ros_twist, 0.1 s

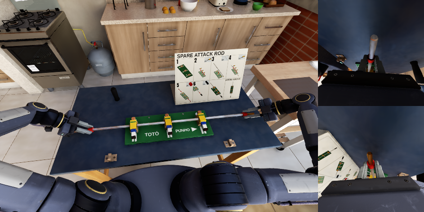R 374 -540 38, 31 61 -73, -93 2 -37, 21. L 389 304 37, -1 -62 -79, 100 -2 1, 21. Base. Camera 45 -10 638, 60 -8 -80, -13 -99 0

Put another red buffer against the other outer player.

right_twist: {linear: {x: 0.002, y: 0.041, z: -0.004}, angular: {x: 0.00, y: 0.00, z: 0.00}}
right_gripper: {position: 0.000}
left_twist: {linear: {x: -0.001, y: -0.154, z: 0.002}, angular: {x: 0.00, y: 0.00, z: 0.00}}
left_gripper: {position: 0.000}
cmd_vel: {linear: {x: 0.000, y: 0.000}, angular: {z: 0.00}}
